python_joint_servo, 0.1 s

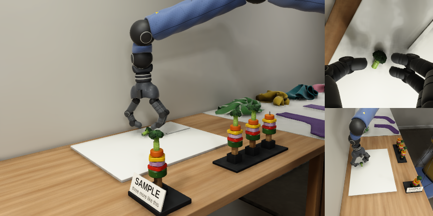R joints 110 25 -127 77 -67 24 -50, 919 -231 39, -3 -1 -100, -98 -21 3, 43, tips 0 -34 159, 15 32 160, -15 32 161. Torso joints 627. Camera 291 642 349, 52 -82 -21, -85 -53 -4
arm.servo_j([1.919, 0.428, -2.224, 1.348, -1.168, 0.427, -0.881])
arm.gripper.move(0.043)
arm.move_thumb(0.000, -0.034, 0.159)
arm.move_index(0.015, 0.032, 0.160)
arm.move_middle(-0.015, 0.032, 0.161)
torso.move(0.627)

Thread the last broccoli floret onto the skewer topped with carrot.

arm.servo_j([1.884, 0.433, -2.206, 1.340, -1.166, 0.397, -0.887])
arm.move_middle(-0.015, 0.032, 0.160)
